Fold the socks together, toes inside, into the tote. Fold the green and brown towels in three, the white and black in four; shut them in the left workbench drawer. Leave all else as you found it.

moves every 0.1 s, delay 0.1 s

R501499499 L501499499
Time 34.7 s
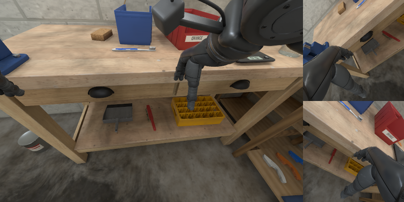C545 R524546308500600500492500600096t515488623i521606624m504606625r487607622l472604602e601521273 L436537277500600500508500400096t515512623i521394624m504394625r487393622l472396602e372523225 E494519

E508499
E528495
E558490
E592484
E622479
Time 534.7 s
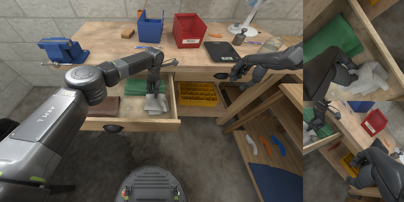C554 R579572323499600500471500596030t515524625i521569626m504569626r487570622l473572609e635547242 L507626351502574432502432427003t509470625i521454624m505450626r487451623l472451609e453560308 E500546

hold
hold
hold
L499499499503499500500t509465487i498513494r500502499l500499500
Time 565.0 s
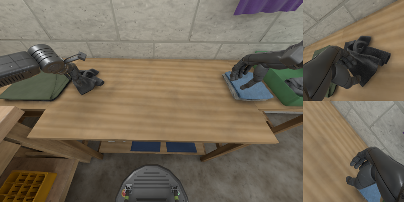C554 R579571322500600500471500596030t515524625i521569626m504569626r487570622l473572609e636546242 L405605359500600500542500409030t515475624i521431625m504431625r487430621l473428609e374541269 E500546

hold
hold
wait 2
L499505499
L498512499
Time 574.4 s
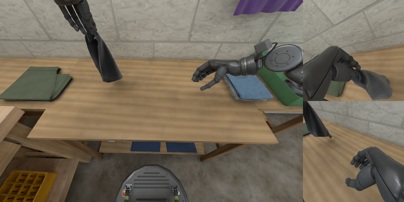C554 R547580331439575477464500593040t515519625i521574626m504574626r487575622l473577609e631553256 L449541358501598518545516412000t514459625i526451625m503448626r487453622l472451609e396513282 E500546

R476504505496499510500 L541486488504497500500
R476504505496499510500e492507516 L542489487503497499500
R476503504496499510500e492507515 L541491487503498499500
R480503503497499508500e493506512 L534494488503498499500
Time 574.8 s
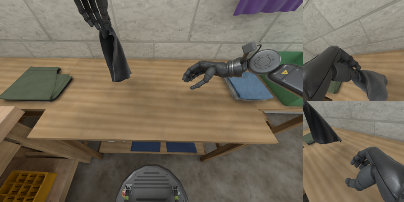C554 R538582333429565471463501593040t515519625i521574626m504574626r487575622l473577609e629556262 L465536354500597523549520415000t514459625i526451625m503448627r487453622l472451609e407506286 E500546

R485501502498500506500 L525496491
R491500501 L513497495
hold
hold
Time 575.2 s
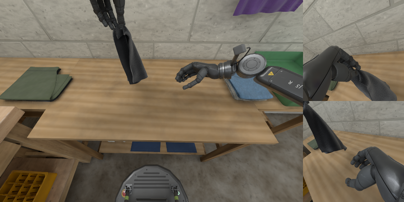C554 R532583334424557469462500593040t515519625i521574626m504574626r487575622l473577609e626558266 L476535351500597526550522416000t514459625i526451625m503448627r487453622l472451609e415503288 E500546

L498499499
L498499498501500500500
L499499498
hold
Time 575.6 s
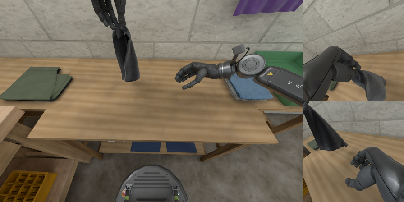C554 R532583334424557469462500593040t515519625i521574626m504574626r487575622l473577609e626558265 L476535351500597526550522416000t514459625i526451625m503448627r487453622l472451609e415503288 E500546

hold
hold
hold
hold
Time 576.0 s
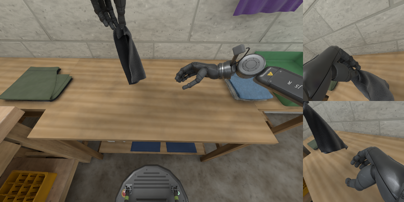C554 R532583334424557469462500593040t515519625i521574626m504574626r487575622l473577609e626558265 L476535351500597526550523417000t514459625i526451625m503448627r487453622l472451609e415503288 E500546

hold
hold
hold
hold
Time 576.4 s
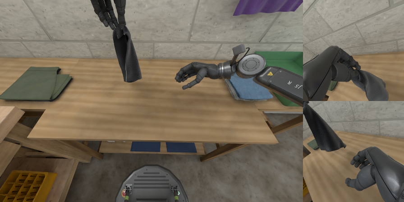C554 R532583334424557469462500593040t515519625i521574626m504574626r487575622l473577609e626558265 L476535351500597526550523417000t514459625i526451625m503448627r487453622l472451609e415503288 E500546

hold
hold
hold
hold
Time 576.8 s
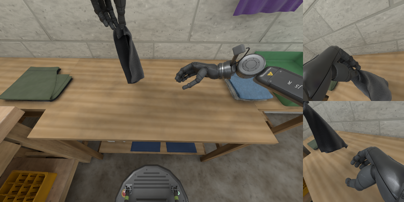C554 R532583334424557469462500593040t515519625i521574626m504574626r487575622l473577609e626558265 L476535351500597526550523417000t514459625i526451625m503448627r487453622l472451609e415503288 E500546

hold
hold
hold
hold
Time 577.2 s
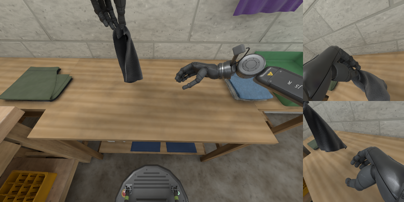C554 R532583334424557469462500593040t515519625i521574626m504574626r487575622l473577609e626558265 L476535351500597526550523417000t514459625i526451625m503448627r487453622l472451609e415503288 E500546

hold
hold
hold
hold
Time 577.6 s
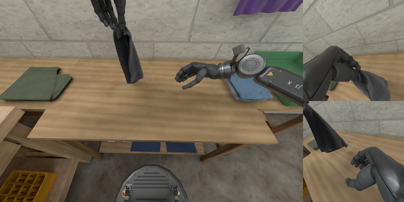C554 R532583334424557469462500593040t515519625i521574626m504574626r487575622l473577609e626558265 L476535351500597526550523417000t514459625i526451625m503448627r487453622l472451609e415503288 E500546

hold
hold
hold
hold
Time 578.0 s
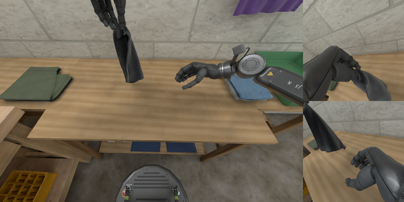C554 R532583334424557469462500593040t515519625i521574626m504574626r487575622l473577609e626558265 L476535351500597526550523417000t514459625i526451625m503448627r487453622l472451609e415503288 E500546

hold
hold
hold
hold
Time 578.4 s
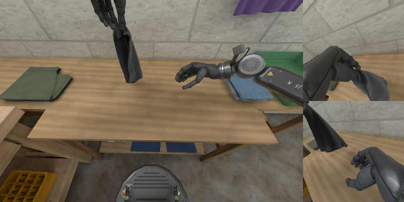C554 R532583334424557469462500593040t515519625i521574626m504574626r487575622l473577609e626558265 L476535351500597526550523417000t514459625i526451625m503448627r487453622l472451609e415503288 E500546

hold
hold
hold
hold
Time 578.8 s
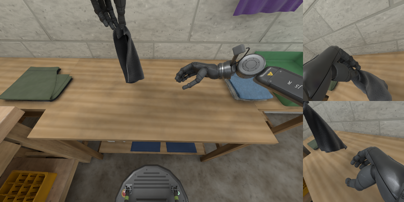C554 R532583334424557469462500593040t515519625i521574626m504574626r487575622l473577609e626558265 L476535351500597526550523417000t514459625i526451625m503448627r487453622l472451609e415503288 E500546

hold
hold
hold
hold
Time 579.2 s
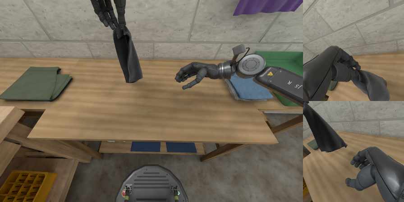C554 R532583334424557469462500593040t515519625i521574626m504574626r487575622l473577609e626558265 L476535351500597526550523417000t514459625i526451625m503448627r487453622l472451609e415503288 E500546

hold
hold
hold
hold
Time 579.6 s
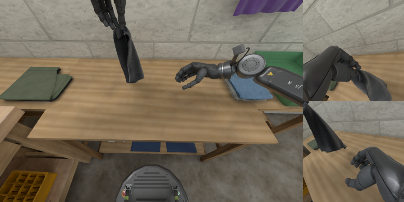C554 R532583334424557469462500593040t515519625i521574626m504574626r487575622l473577609e626558265 L476535351500597526550523417000t514459625i526451625m503448627r487453622l472451609e415503288 E500546

hold
hold
hold
hold
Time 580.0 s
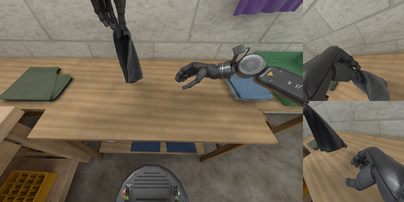C554 R532583334424557469462500593040t515519625i521574626m504574626r487575622l473577609e626558265 L476535351500597526550523417000t514459625i526451625m503448627r487453622l472451609e415503288 E500546

hold
hold
hold
hold
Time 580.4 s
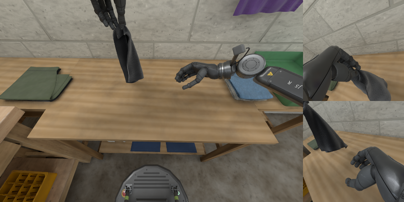C554 R532583334424557469462500593040t515519625i521574626m504574626r487575622l473577609e626558265 L476535351500597526550523417000t514459625i526451625m503448627r487453622l472451609e415503288 E500546

hold
hold
hold
hold
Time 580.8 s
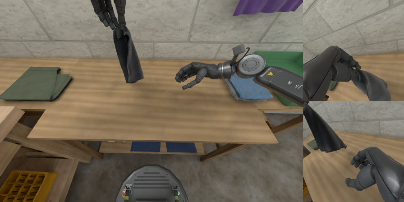C554 R532583334424557469462500593040t515519625i521574626m504574626r487575622l473577609e626558265 L476535351500597526550523417000t514459625i526451625m503448627r487453622l472451609e415503288 E500546

hold
hold
hold
R498497499500503500500t500503500i500498500m500498500r501498500l500499500 L500499500500498500500
R498495500499507499500t501506499r501497500l500497500 L501499502501497500500
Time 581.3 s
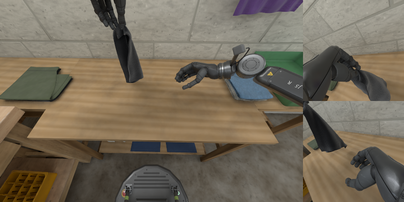C554 R532583334424557469462500593040t515519625i521574626m504574626r487575622l473577609e626558265 L476535351500597526550523417000t514459625i526451625m503448627r487453622l472451609e415503288 E500546

R497492501499511497500t501511498i500495499m500497499r500497500 L503499503501495500500
R496490502498514497500t500501500i500499500m500499500 L504499503501495499500
R494489502498516497500m500499500 L505500504501494499500
R495490501497517497500 L505500505502494499500
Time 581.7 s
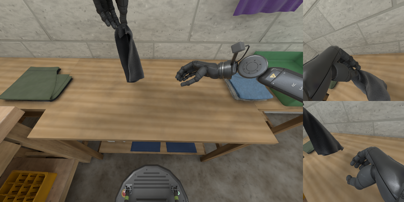C554 R531581335422559478474503597029t516527624i521570625m504572625r487572622l472574609e627555264 L477535352499596527555523420000t514459625i526451625m503448627r487453622l472451609e418503289 E500546

R494490502497517496500 L505500505502493500500
R494490502497517496500t500499500 L504499504502493500500
R493490502498517497500 L505500504501494500500
R494490502498517497500 L505500505501494499500
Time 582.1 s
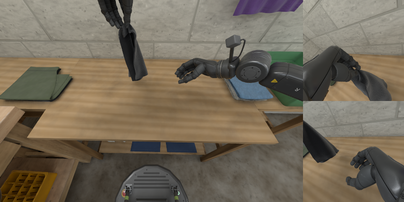C554 R529578337422562493496507600034t515523625i521571626m504571625r487572622l472574609e627549264 L479535355497596529562524425000t514459625i526451625m503448627r487453622l472451609e423503291 E500546

R493491503498517497500 L505499505501494499500
R492490503497517497500e491490515 L505499505502493499500
R492491503497517497500 L505499505502493500500
R492491502497516496500 L505500504502494500500
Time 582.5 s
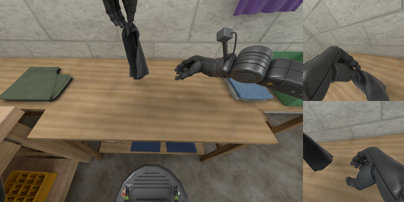C554 R527575339424565508519510598034t515522625i521571626m504571625r487572622l472574609e625547268 L482535357496595530568525431000t514459625i526451625m503448627r487453622l472451609e429503292 E500546

R492492503498516496500 L505499504502494500500e516498501
R491492502498517497500 L505499504501494499500
R491493502498517499500 L505499505501493499500
R492493502498517500500 L505499505501493499500
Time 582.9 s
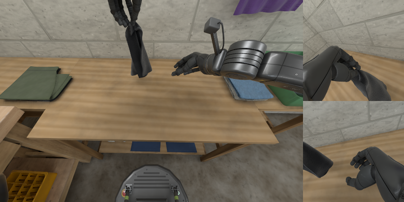C554 R524572340431569522540512591034t515522625i521571626m504571625r487572622l472574609e620543276 L484535359493595531574526437000t514459625i526451625m503448627r487453622l472451609e435502293 E500546

R492494503498516501500 L505500505502493500500
R491494503498516501500 L505500505502494500500
R490494503499517502500 L505500505502494500500
R489494503499517502500 L505500505502493499500
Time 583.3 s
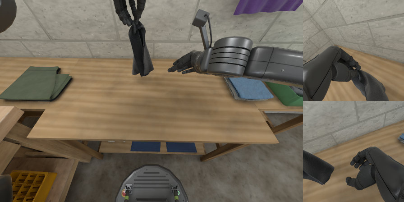C554 R522570342436569534559515580034t515522625i521571626m504571625r487572622l472574609e613540284 L486535361491594532579527445000t514459625i526451625m503448627r487453622l472451609e441503294 E500546

R489495502499517502500 L505499505502493499500
R489495502498517502500e473490519 L506499505502493499500
R489495503498517502500e472490518 L506499505502493500500
R488494503499517502500e470492518 L506499505501493500500
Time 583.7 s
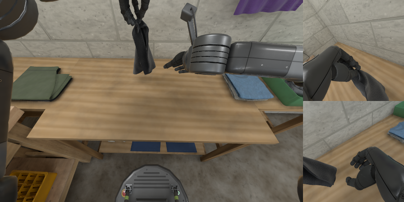C554 R519568344444568547575518564034t515522625i521571626m504571625r487572622l472574609e603537291 L489536364489594533584527453000t514459625i526451625m503448627r487453622l472451609e448505295 E500546

R488496503499516502500e470494517 L506500505501493499500e520511505
R488496503499516502500e469493515 L506500506501493499500e519514505
R488496503498517502500e469487512 L505500506502493499500
R487496503499517502500e468483510 L505500505502494500500
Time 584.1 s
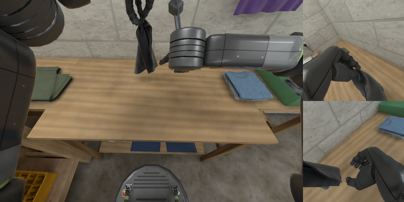C554 R515567346453567557586521546034t515522625i521571626m504571625r487572622l472574609e591534298 L491536366486593533588527461000t513459625i526451625m503448627r487453622l472451609e455508296 E500546

R489496502499513502500e473483506 L504499503502495500500
R492497501499509501500e481486503 L503499501501496500500
R496498500499505501500
hold
